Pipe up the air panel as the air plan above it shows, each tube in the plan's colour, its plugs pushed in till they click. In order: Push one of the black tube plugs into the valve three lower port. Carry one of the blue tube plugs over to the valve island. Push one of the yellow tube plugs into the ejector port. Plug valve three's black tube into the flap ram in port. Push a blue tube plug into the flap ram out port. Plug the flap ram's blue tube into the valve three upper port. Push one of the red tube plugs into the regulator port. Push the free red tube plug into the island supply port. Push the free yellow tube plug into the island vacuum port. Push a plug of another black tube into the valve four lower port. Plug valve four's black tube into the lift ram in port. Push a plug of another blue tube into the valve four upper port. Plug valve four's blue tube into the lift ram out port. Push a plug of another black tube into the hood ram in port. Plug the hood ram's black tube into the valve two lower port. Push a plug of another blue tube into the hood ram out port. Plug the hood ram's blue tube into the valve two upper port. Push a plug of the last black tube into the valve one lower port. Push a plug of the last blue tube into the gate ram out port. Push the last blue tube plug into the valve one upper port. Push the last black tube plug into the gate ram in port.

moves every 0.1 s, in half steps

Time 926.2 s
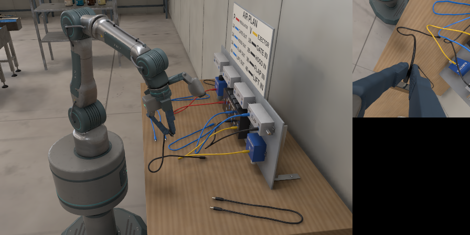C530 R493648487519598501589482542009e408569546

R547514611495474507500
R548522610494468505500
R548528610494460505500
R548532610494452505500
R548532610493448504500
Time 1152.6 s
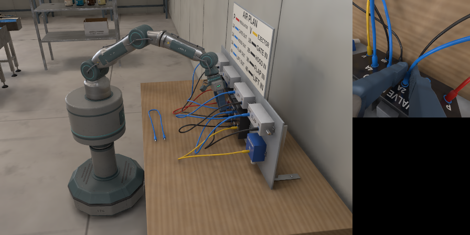C530 R553690597528591470488534593010e452613657

R531496510
hold
hold
R525498510
R526498511
R529498511
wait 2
R517496509499498499510
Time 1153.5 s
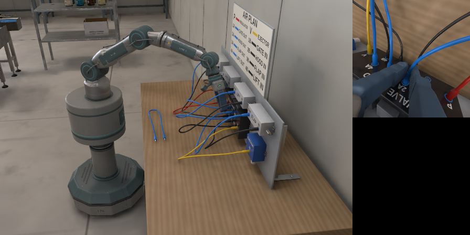C530 R554690597528591470489534593010e453614657

R505496509500498500500
R502496509
R495494507
R483478505
R473456508
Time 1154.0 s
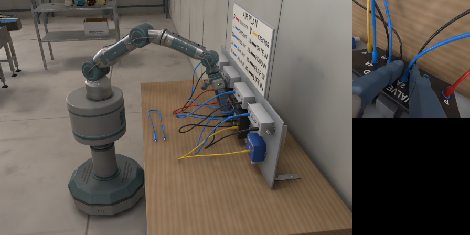C530 R553687599528591470488534593020e451611658

R453440513
R427430512500500500516
R403422506
R391422504
R385426504
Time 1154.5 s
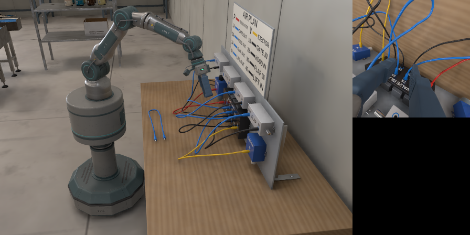C530 R530669600529591470488535593036e433591663

R386430514
R396436543501502501500
R411444575503504503500
R439460606504506504500
R465476626505510506500
